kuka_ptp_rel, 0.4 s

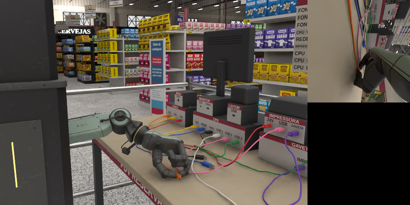R joints 104 -7 105 -44 -50 -12, -185 -438 6, -79 4 -61, -10 -99 6, 0, tips 22 43 128, 25 69 131, 8 53 80, -13 49 72. Torso joints 654. Base. Camera -869 -14 382, 88 -44 -18, -45 -89 -1

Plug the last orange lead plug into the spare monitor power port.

PTP_REL {A1 -1.78, A2 0.24, A3 7.08, A4 4.29, A5 -4.91, A6 -6.74}
GRIP(0.2)
SET_thumb({thumb_x -0.6, thumb_y -5.2, thumb_z 3.7})
SET_index({index_x -0.8, index_y 4.2, index_z 4.1})
SET_middle({middle_x 0.0, middle_y 1.1, middle_z -4.5})
SET_ring({ring_x 0.0, ring_y 1.7, ring_z -4.5})
